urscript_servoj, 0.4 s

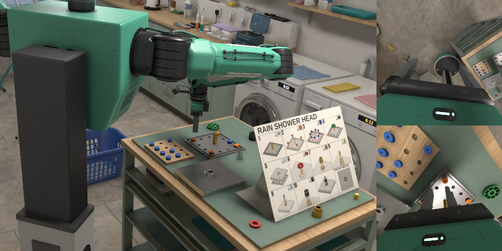R joints 81 45 -108 103 -103 67 -40, 547 -233 91, 0 0 -100, 98 20 0, 31. L joints 104 50 -92 95 -80 97 -134, 611 294 405, 0 0 -100, 0 -100 0, 110. Torso joints 851. Base. Camera -1070 -595 837, 89 22 -41, 27 -96 7
servoj([1.4122, 0.7888, -1.8927, 1.7939, -1.7960, 1.1776, -0.7068]) # right
rq_move(184) # right
servoj([1.8134, 0.8707, -1.6126, 1.6632, -1.4023, 1.6978, -2.3406]) # left
rq_move(0) # left
set_torso([0.851])
set_base([0.000, 0.000, 0.0000])

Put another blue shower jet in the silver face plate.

servoj([1.3711, 0.6171, -1.9007, 1.8227, -1.8597, 1.1907, -0.4957]) # right
servoj([1.8129, 0.8713, -1.6128, 1.6644, -1.4029, 1.6967, -2.3400]) # left
set_base([0.000, 0.000, 0.0004])
